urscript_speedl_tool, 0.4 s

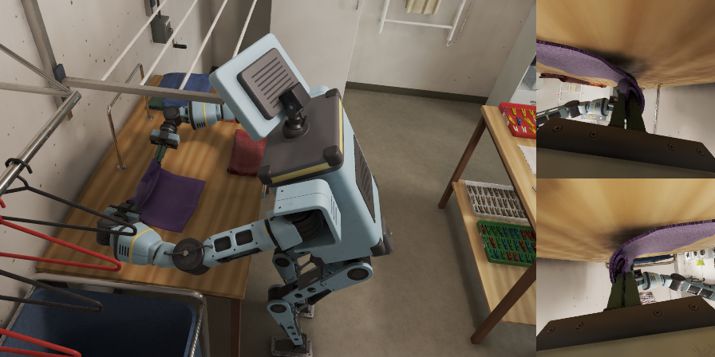R -375 1136 1283, -18 38 -91, 98 11 -15, 3. L -415 1145 1035, 12 41 90, -98 -11 18, 5. Base. Camera 1994, 4 69 73, 100 -6 0

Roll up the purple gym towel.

speedl(in_tool([-0.013, -0.005, -0.006, 0.04, -0.05, -0.70]), a=5) # right
rq_move(242) # right
speedl(in_tool([-0.011, 0.000, -0.005, -0.06, -0.06, 0.69]), a=5) # left
rq_move(247) # left
set_base([0.000, 0.000, 0.000])
